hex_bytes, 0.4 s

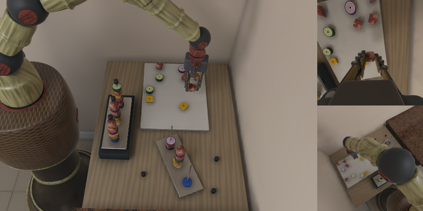R 163 1033 854, 1 100 1, 98 -1 -19, 29. Base. Camera 1138, 1 81 58, 100 -1 0

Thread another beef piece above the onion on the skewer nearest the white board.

4B177A5DE80D7EDB96CB5800800800
